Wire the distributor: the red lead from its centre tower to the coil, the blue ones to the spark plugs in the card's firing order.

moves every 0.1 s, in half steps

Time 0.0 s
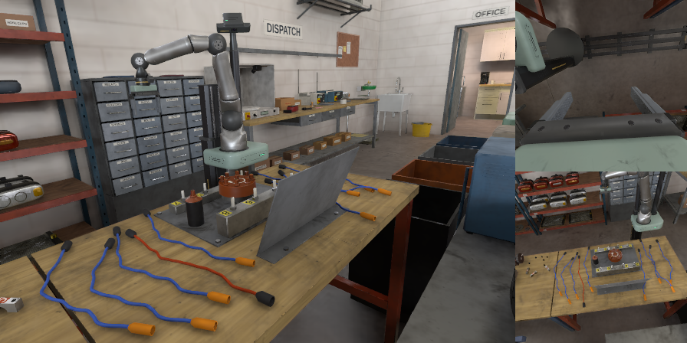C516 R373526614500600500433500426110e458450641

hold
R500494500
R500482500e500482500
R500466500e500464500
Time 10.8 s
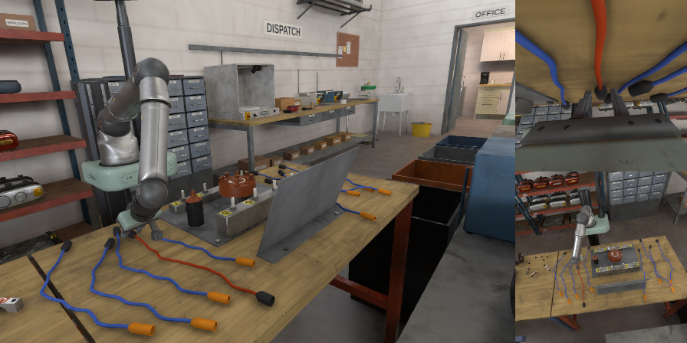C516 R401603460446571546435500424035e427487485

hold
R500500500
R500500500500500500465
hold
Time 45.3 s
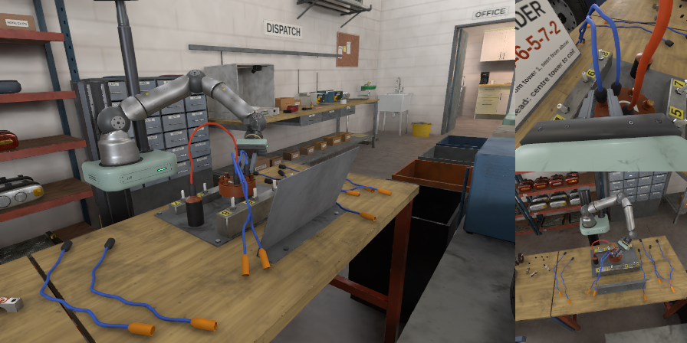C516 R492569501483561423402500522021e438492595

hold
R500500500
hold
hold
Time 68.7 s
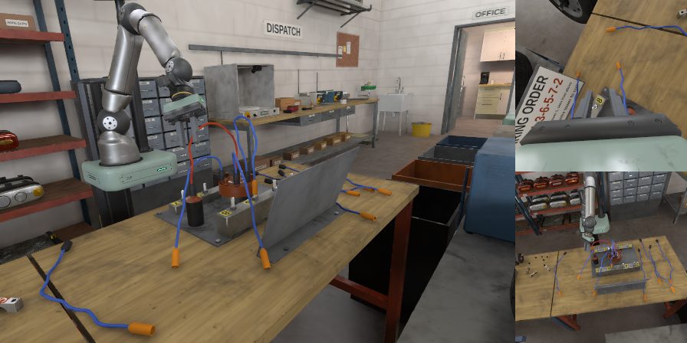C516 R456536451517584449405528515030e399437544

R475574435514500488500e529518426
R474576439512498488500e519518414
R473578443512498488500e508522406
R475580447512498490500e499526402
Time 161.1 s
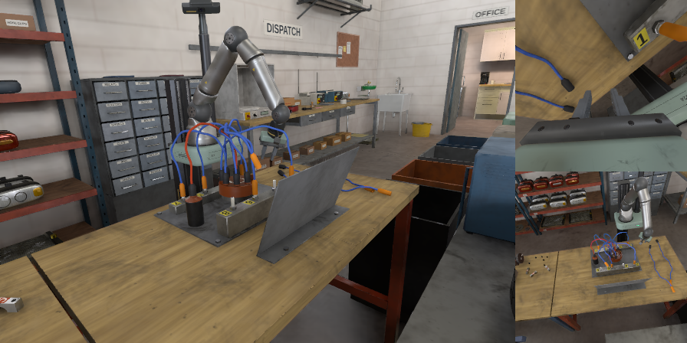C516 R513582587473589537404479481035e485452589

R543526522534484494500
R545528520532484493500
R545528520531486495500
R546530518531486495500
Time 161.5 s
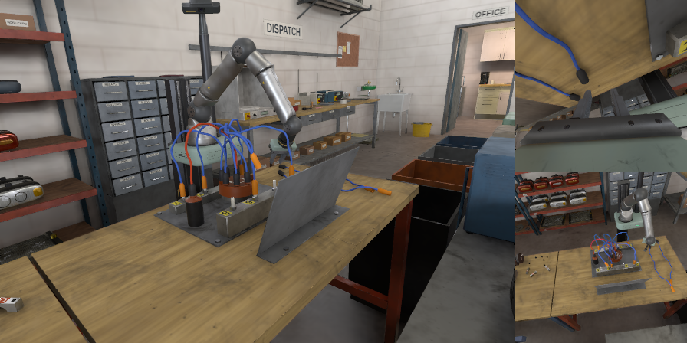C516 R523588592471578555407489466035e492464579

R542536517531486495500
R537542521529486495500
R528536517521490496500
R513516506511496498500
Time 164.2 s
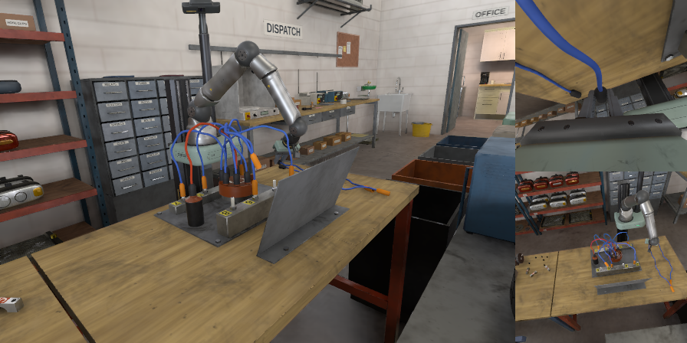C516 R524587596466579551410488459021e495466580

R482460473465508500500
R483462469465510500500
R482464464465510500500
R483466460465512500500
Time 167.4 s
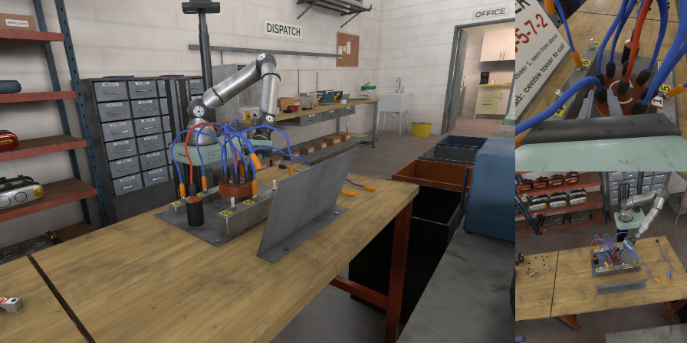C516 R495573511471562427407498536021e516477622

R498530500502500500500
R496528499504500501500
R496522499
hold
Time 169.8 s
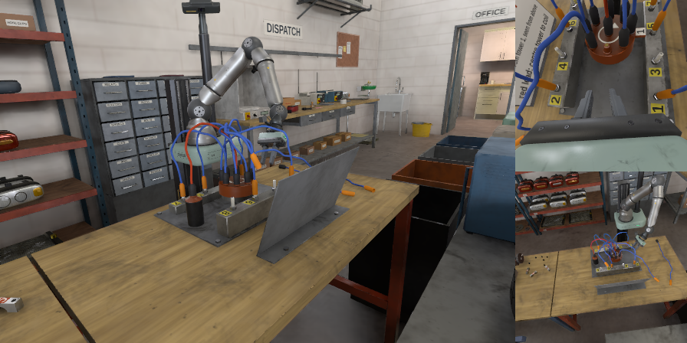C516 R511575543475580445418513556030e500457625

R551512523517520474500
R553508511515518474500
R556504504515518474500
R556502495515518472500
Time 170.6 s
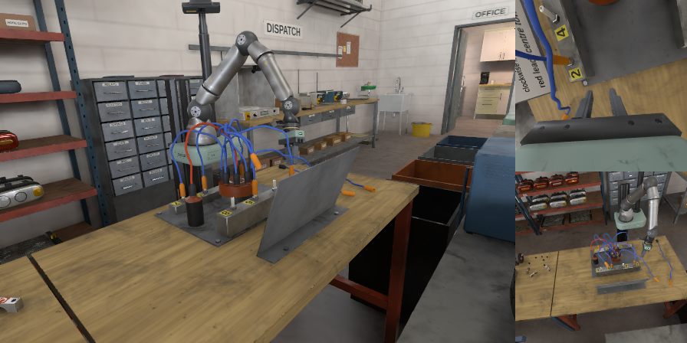C516 R537577542498595470447525581030e495455604

R573508478511518471500
R574512480509518473500
R577516479507520473500
R577520477507522473500e513532458
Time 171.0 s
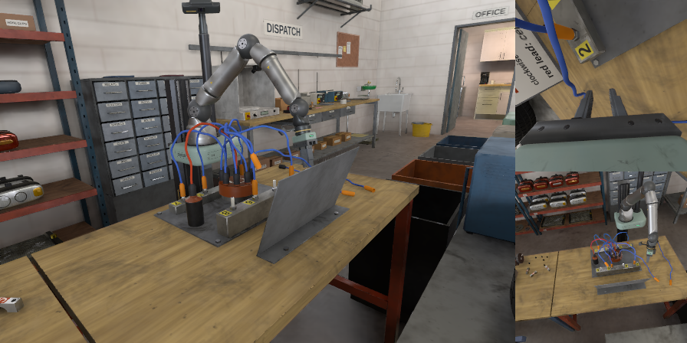C516 R554579538514596476465528590030e498460595

R577524475507522473500
R575526475505522472500
R575530475505522472500
R574532472505522472500
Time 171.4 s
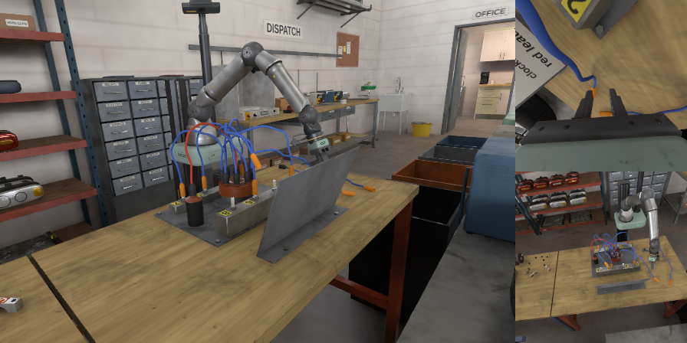C516 R571585532530592476488528595030e502469587

R570538472504520474500
R564546472504518476500
R547540478503512482500
R520520489
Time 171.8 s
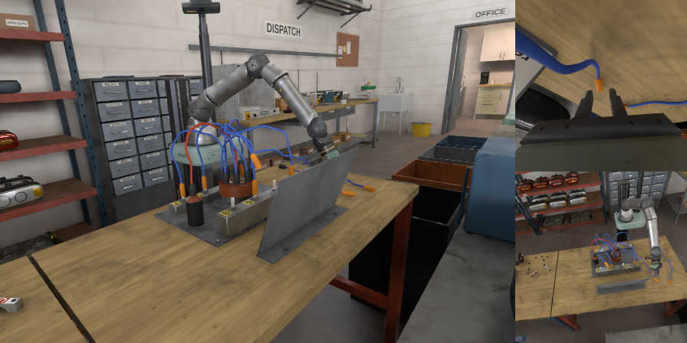C516 R585594526542587475505525597030e507481580

hold
hold
hold
R503518494500500498500
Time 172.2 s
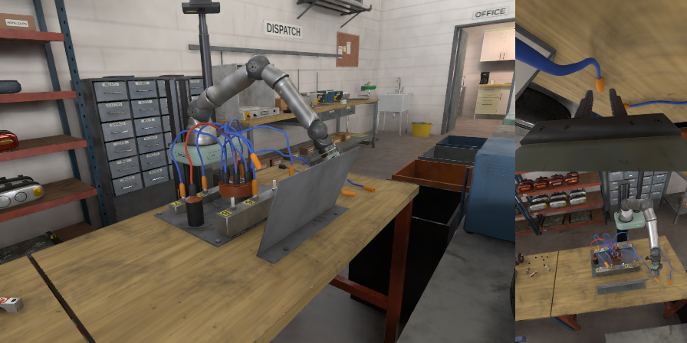C516 R585594526542587475505526597030e507481579

R508534489501500496500
R509538485499498496500
R506534489499498496500
R503520494
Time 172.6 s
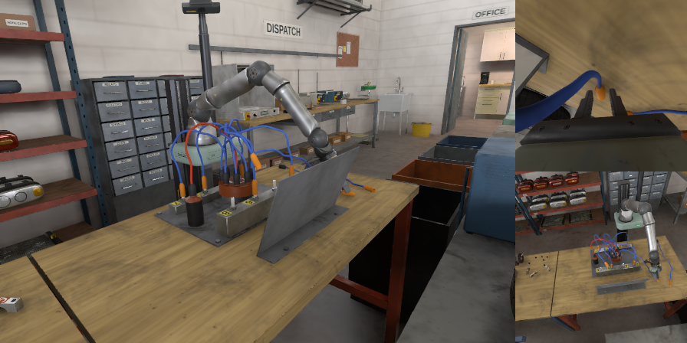C516 R587602523545586475505526596030e507488574

hold
hold
R500500500500500500470
hold
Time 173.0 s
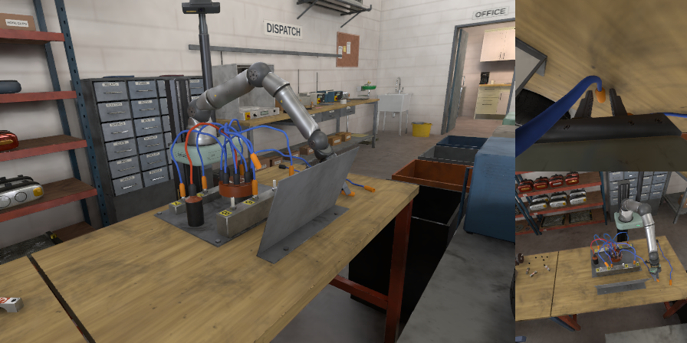C516 R587603523545585475505526596028e507489574

hold
hold
hold
hold
hold
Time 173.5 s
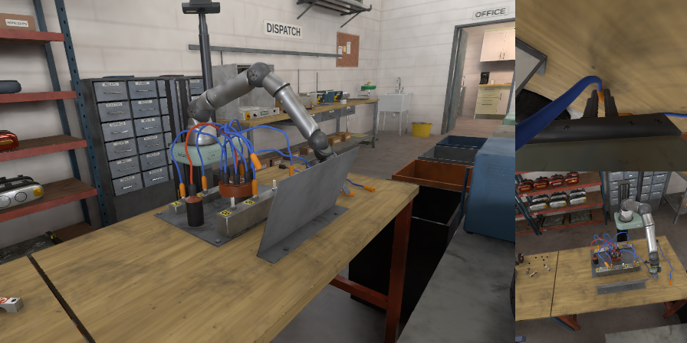C516 R587603523545585475505526596010e507489574

R492466497498494500500
R485430493496488501500
R470410487493482503500
R460410485491474503500
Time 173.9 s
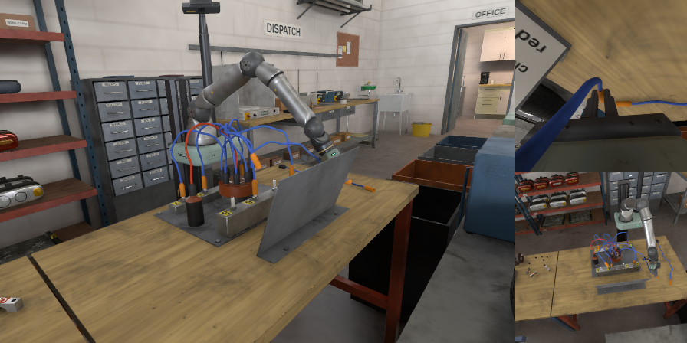C516 R582587521547585476494530595010e501479573

R450408481489468502500
R447412481487466502500
R446418483486466502500e412444470
R444422482486466502500
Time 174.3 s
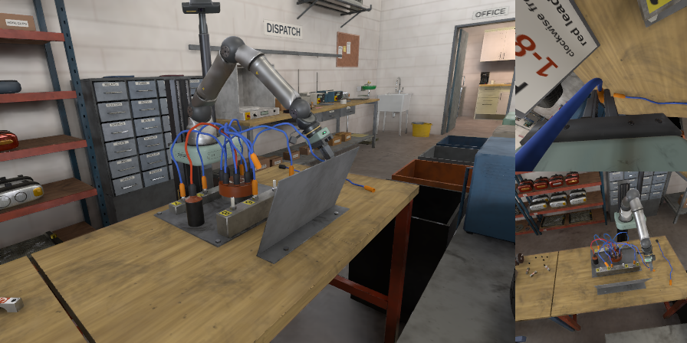C516 R570568517551583480470540587010e482464567

R440424482486466502500
R440426483486466502500
R440426485486468502500
R437428487486468502500
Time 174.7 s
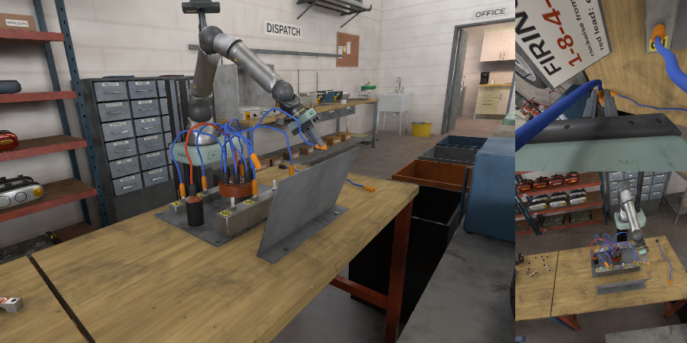C516 R556551513555582483449549571010e463455565

R433428488484466501500
R431426490484466501500
R428428494484468501500
R425430497484468501500e411478519
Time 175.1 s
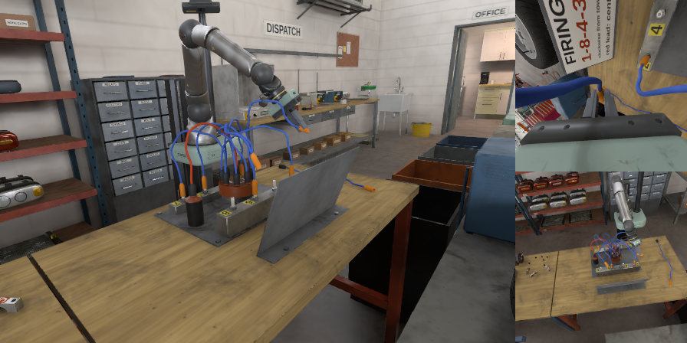C516 R540535512558580487433556549010e444448567

R421430500484468501500
R418432502482468499500
R417438508482468499500
R415442512482468499500
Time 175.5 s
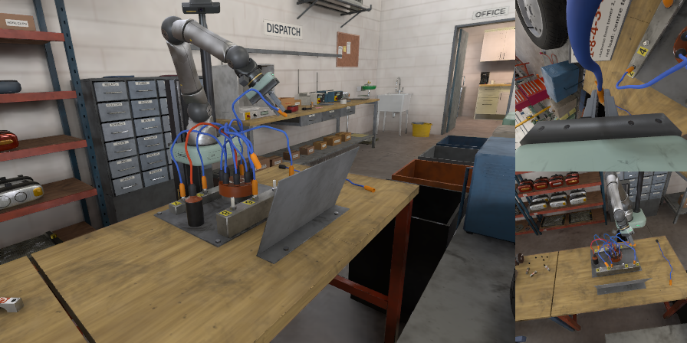C516 R522520513561579490424561522010e425443575

R412446515482468499500
R411454519484468499500e426494542
R411464523484466497500
R410472529483466495500
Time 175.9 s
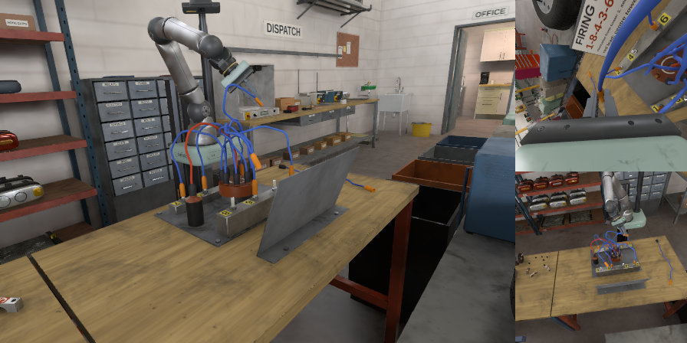C516 R502511518564577495423564493010e409441585

R411480533483468495500
R415490536483470493500
R419500537483468491500
R420508541483468491500e401548523
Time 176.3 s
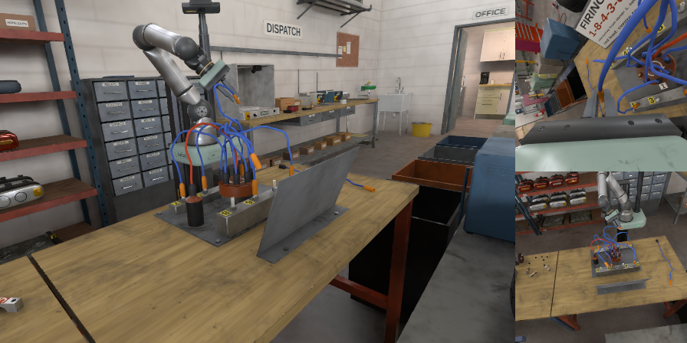C516 R483509526568573500431565466010e389446594

R426518540481470491500
R432526539479470490500
R439534538479472490500
R445540535479472490500
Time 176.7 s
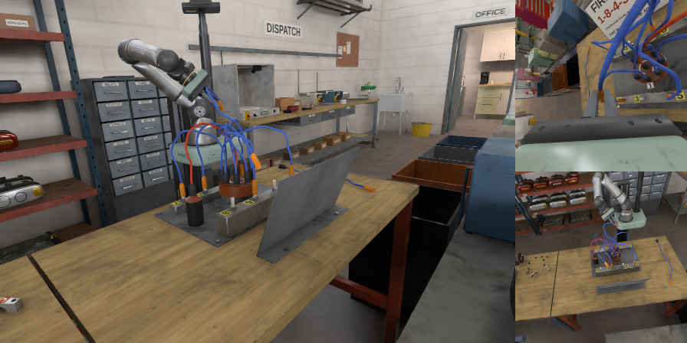C516 R468515535573568504446562442010e369458600

R456546533477474492500
R463552528475476492500
R472558523473476491500
R480564519473476493500
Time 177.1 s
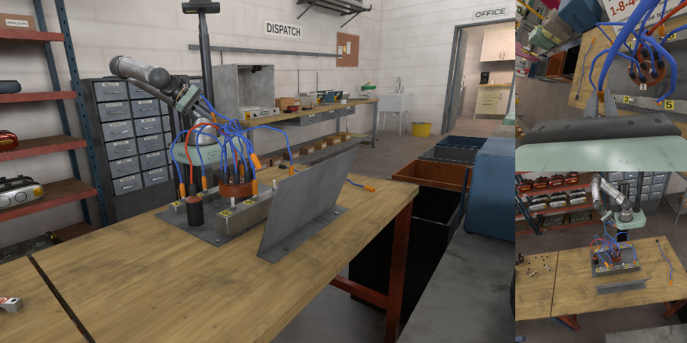C516 R461528541577564506464551422010e356473603

R489570514472478495500
R496574511470480495500
R503578509468480496500
R509580506468482496500
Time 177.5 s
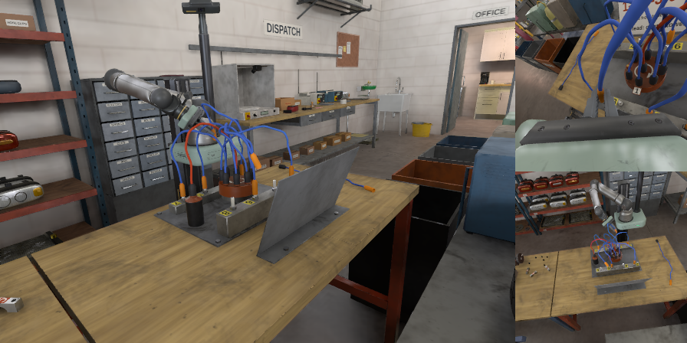C516 R460545544579562504480532407010e349487600

R516586501470484499500
R518590499468484498500
R521596498467484500500
R521596496471486501500
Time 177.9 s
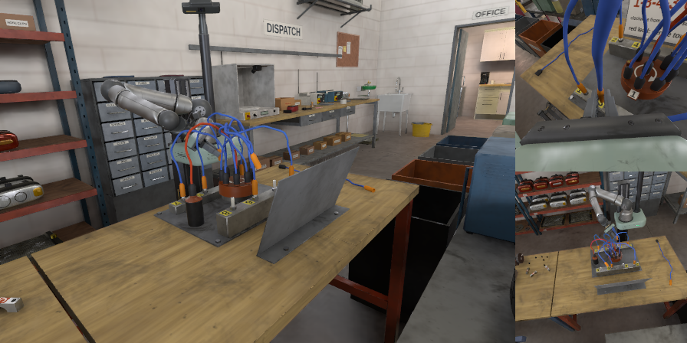C516 R465566543579561499492509401010e347498592

R519584495480490501500
R511566496487496502500
R504536499494498501500
hold
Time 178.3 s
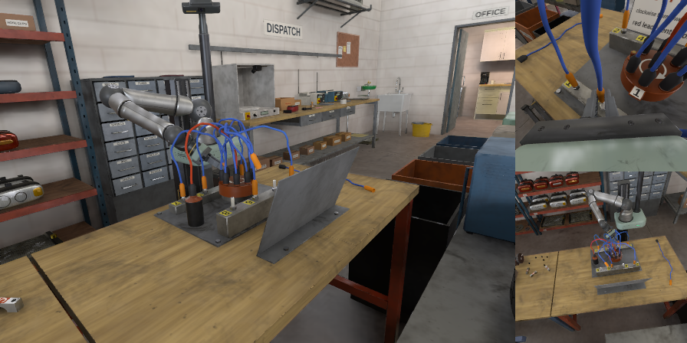C516 R467578543579561497496500400012e349503584

hold
hold
hold
hold
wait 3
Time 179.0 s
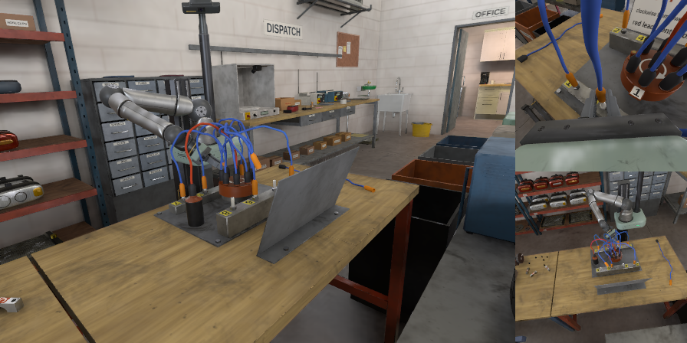C516 R467577543579561497496500400016e349503584

R498508498500500502500
R496516497
R498520498500500502500
R500520500
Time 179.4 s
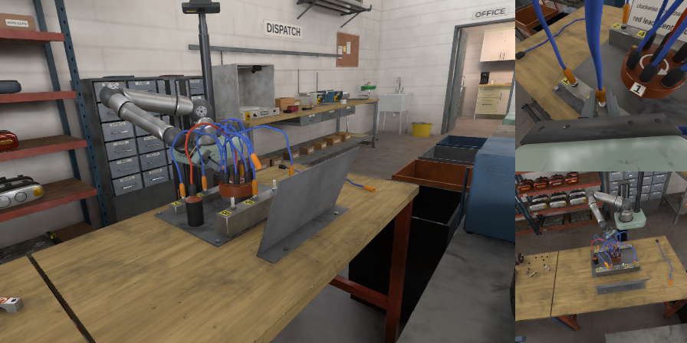C516 R467581542578562497497500400016e349504582

R500520500
R502522498
R502522500
R504522499501500504500
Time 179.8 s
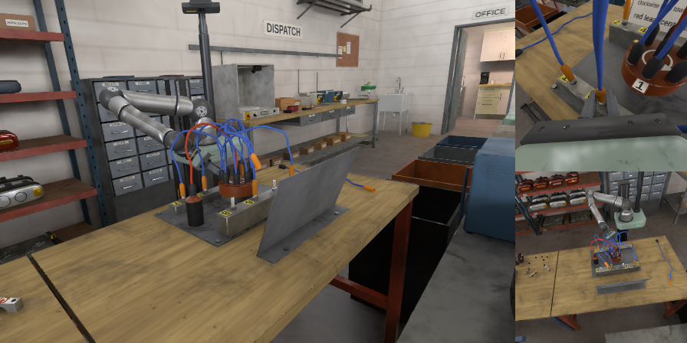C516 R467584543579562497496500400016e349506581

R504524499
R506528499501502506500
R506528499
R506520499501500504500
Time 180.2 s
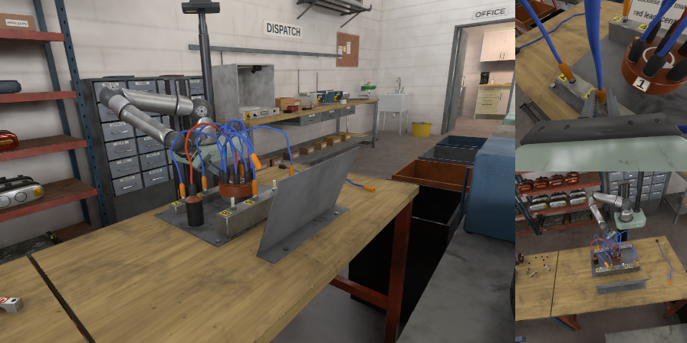C516 R467585543578563496496499400016e350504580

hold
hold
R504510499502500500500
R500500498500500498500
R500498500e495510505
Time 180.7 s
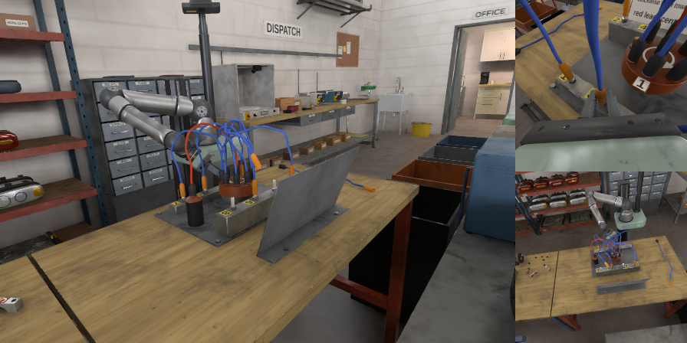C516 R467585542578562497496500400016e350505581

hold
hold
hold
R500498498500500498511
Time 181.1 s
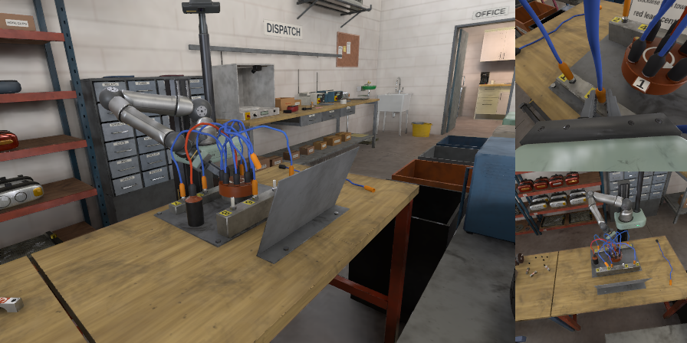C516 R467585543578562497496500400016e349506581

hold
R500498500500500500500
hold
R496498501
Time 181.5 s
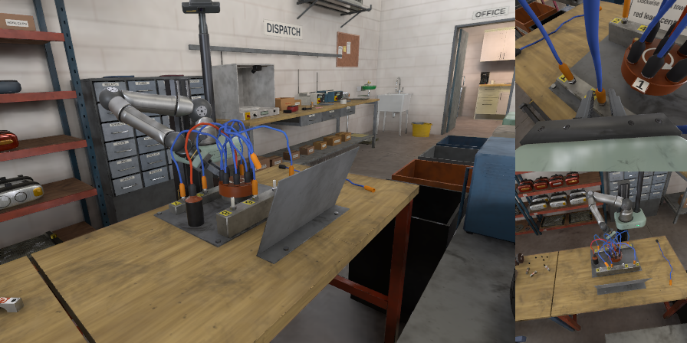C516 R467585542578562497496500400027e349506581

R475478502
R455454502500500500508
R450432508505498505500
R461416514510498510500
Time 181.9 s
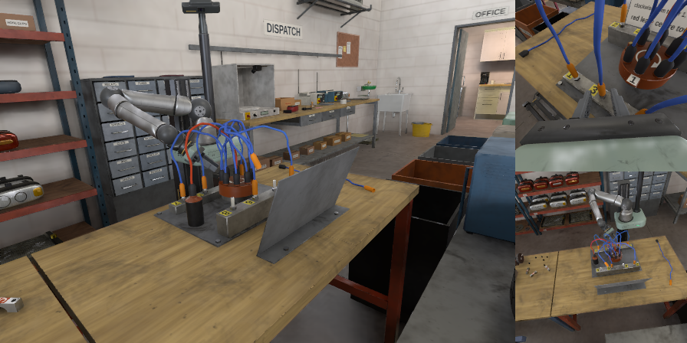C516 R459575543577563498496501400035e345504593

R484408522515496517500
R507406532521494522500
R526410539524494526500
R537418545523494528500e560402482
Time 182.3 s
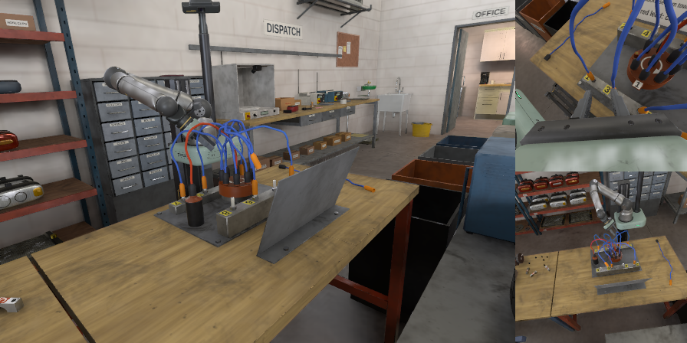C516 R458554550566575510498515401035e352482597

R546430553523496528500
R553444560523496528500
R559460569521496530500
R564476574519496532500
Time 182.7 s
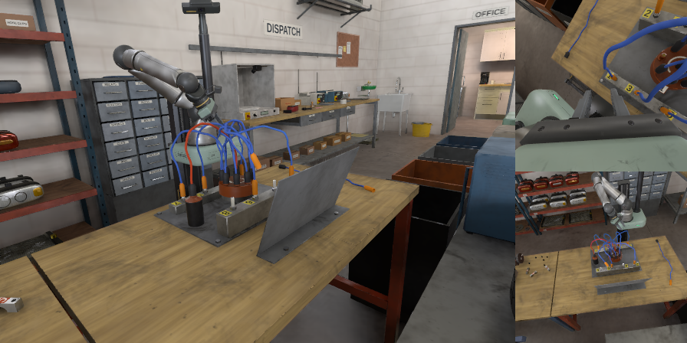C516 R470542563547585525495531405035e369462592

R566498578519498532500
R568516577519502530500
R565532570517504529500
R560546563515506529500e638452463
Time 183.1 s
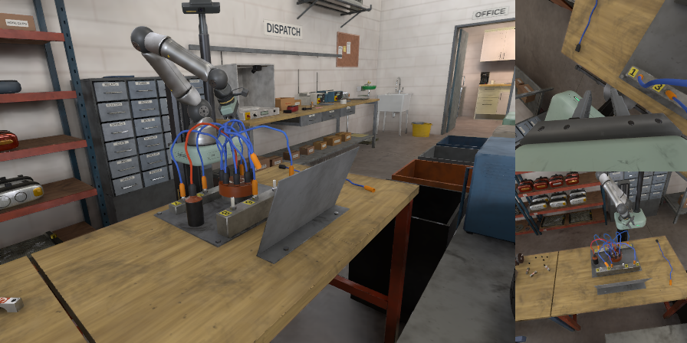C516 R484544580525589537486541410035e395447583

R554550552512508526500e634466466
R548550541510508522500e610494452
R547552535508508522500e590522428
R550556537508510526500e590542414
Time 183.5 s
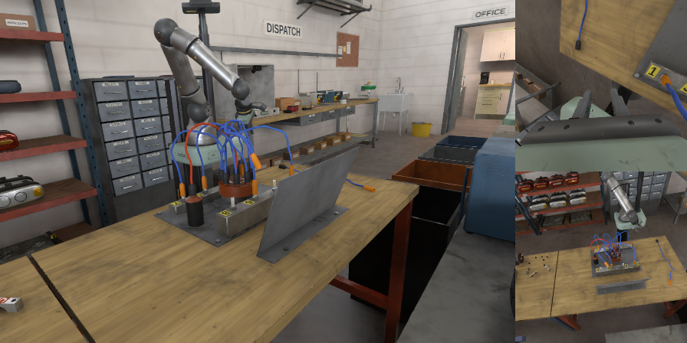C516 R496556590511589543471545415035e420445571

R554560542505510527500e602552416
R556562542503510529500e618548437
R557560544503512531500
R560556551500510533500
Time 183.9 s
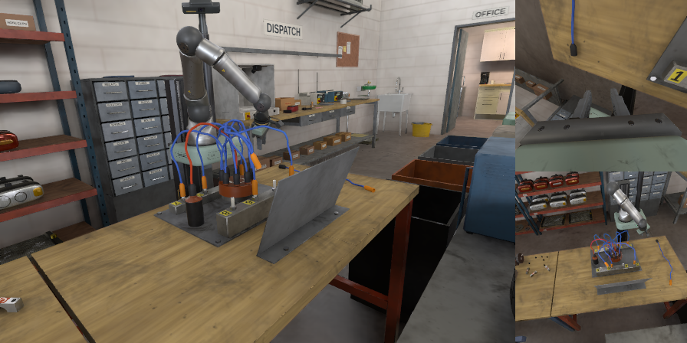C516 R508570599494588547454539420035e447456557

R564552554496508534500
R567548558494508533500
R566544562492506533500e633556527
R564544564490504535500
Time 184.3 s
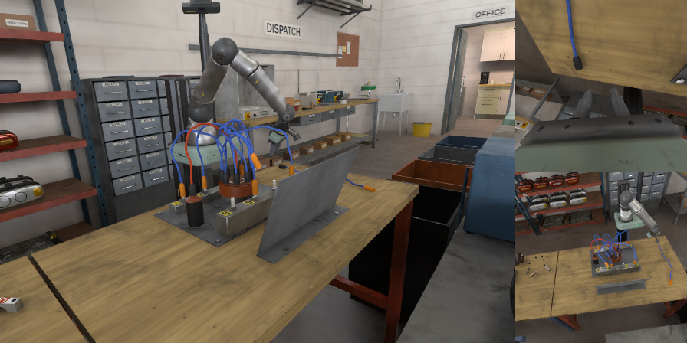C516 R522581612473585545441522422035e478468560

R562548564490504535500
R550554562491504529500
R533562554492502523500
R516546535496502513500
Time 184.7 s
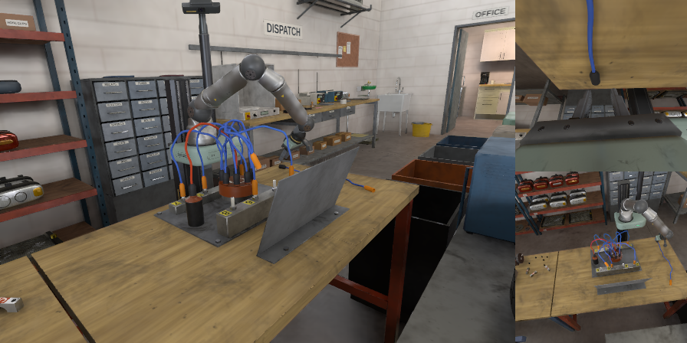C516 R533593625454580540436502423035e503483571

R506518513
R500500500500500500500
hold
hold
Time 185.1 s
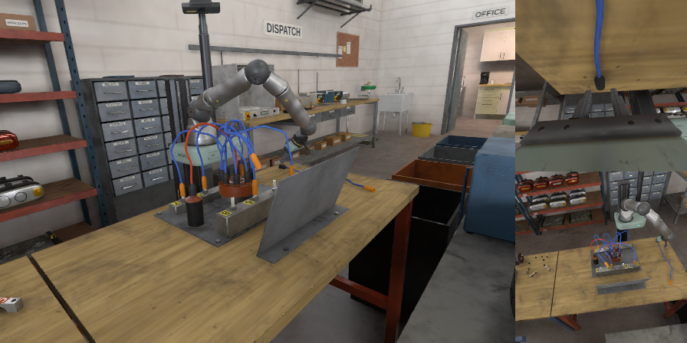C516 R534595627452579539436500423035e505486573

R495512503
R493528507
R490536510e511526496
R490536510
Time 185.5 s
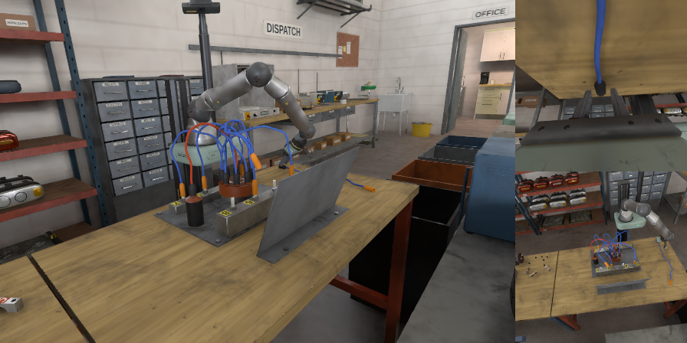C516 R533600628452579539436500423035e507489573

R493524507
R497510504
hold
R500500500500500500465
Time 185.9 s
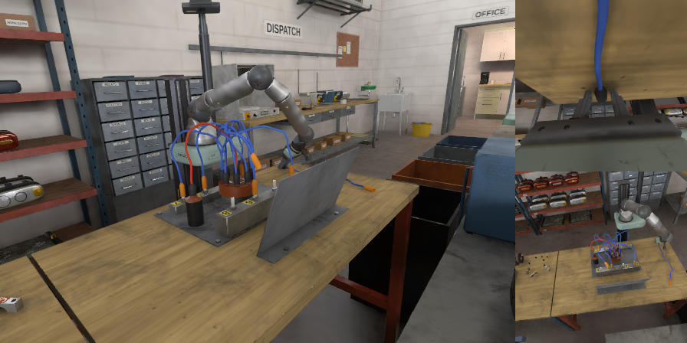C516 R532604629453579539436500423035e508491573

hold
hold
hold
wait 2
R500476486492504501500
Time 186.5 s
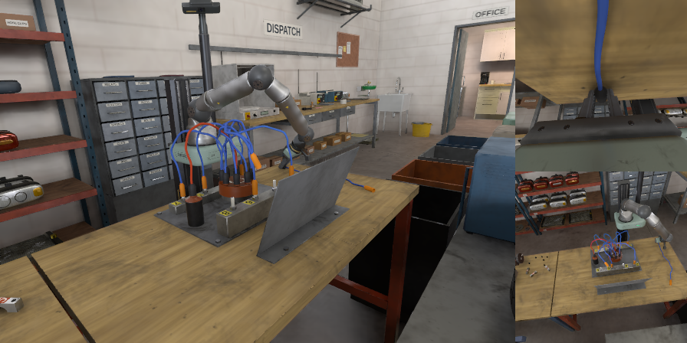C516 R532604629452579539436500423021e508491573

R501454470482510501500
R501458458476514500500
R503476450472516499500
R503486448470518499500
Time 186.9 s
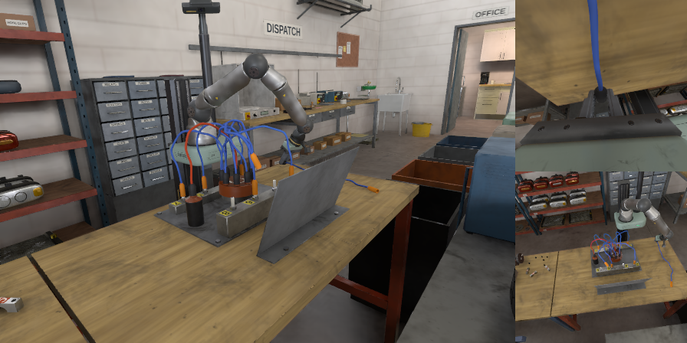C516 R532596620456585530429487431021e503479577

R501488447470520499500
R501490445470520499500
R500490443470520497500
R498488441470520497500
